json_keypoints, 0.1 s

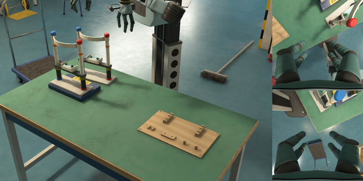R 408 -194 1127, 1 1 -100, 100 1 1, 60, tips 18 -38 131, 19 38 131, -19 37 131, -19 -38 131. L 307 213 1128, 0 -1 -100, -6 -100 1, 60, tips 19 38 131, 19 -38 131, -19 -38 131, -19 38 131. Base. Camera 1074 1761 1787, -40 -75 -52, -88 47 0
{"right": {"points": [407.2, -195.2, 1247.2, 368.2, -195.0, 1126.9, 448.1, -193.9, 1127.5], "thumb": [18.4, -38.0, 130.9], "index": [18.6, 38.1, 130.7], "middle": [-18.6, 37.4, 130.6], "ring": [-18.6, -38.1, 131.1]}, "left": {"points": [306.8, 214.4, 1247.6, 304.9, 173.7, 1127.9, 309.8, 253.1, 1127.3], "thumb": [18.7, 38.1, 130.7], "index": [18.6, -37.6, 130.7], "middle": [-18.6, -37.9, 130.9], "ring": [-18.6, 38.1, 130.9]}, "base": [0.0, 0.0, 0.000]}

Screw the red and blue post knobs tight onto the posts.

{"right": {"points": [403.6, -204.9, 1249.3, 364.1, -209.7, 1129.3, 443.6, -200.0, 1129.4], "thumb": [18.9, -38.3, 130.3], "index": [18.6, 38.2, 130.6], "middle": [-18.6, 37.1, 130.6], "ring": [-18.6, -38.3, 130.7]}, "left": {"points": [302.6, 222.9, 1248.8, 304.7, 183.6, 1128.6, 301.1, 263.2, 1128.9], "thumb": [18.6, 38.4, 130.8], "index": [18.6, -38.6, 130.6], "middle": [-18.6, -38.4, 130.8], "ring": [-18.6, 38.2, 130.9]}}
